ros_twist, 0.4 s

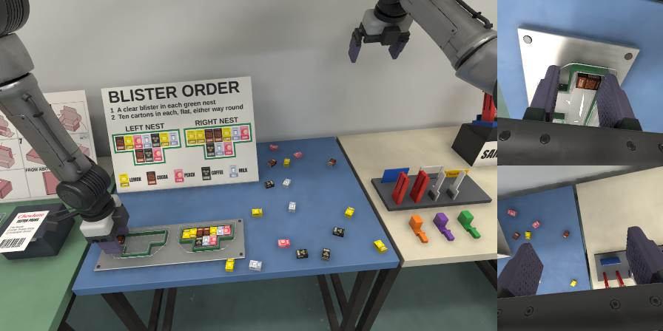R 269 -135 324, 37 0 -93, 0 -100 0, 94. L -22 531 34, 0 -1 -100, 100 0 0, 44. Base. Camera -456 207 576, 78 0 -63, -6 -100 -6

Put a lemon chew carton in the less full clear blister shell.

right_twist: {linear: {x: 0.000, y: 0.000, z: 0.000}, angular: {x: 0.00, y: 0.00, z: 0.00}}
right_gripper: {position: 0.094}
left_twist: {linear: {x: 0.010, y: 0.000, z: 0.034}, angular: {x: 0.00, y: 0.00, z: 0.00}}
left_gripper: {position: 0.044}
cmd_vel: {linear: {x: 0.000, y: 0.000}, angular: {z: 0.000}}
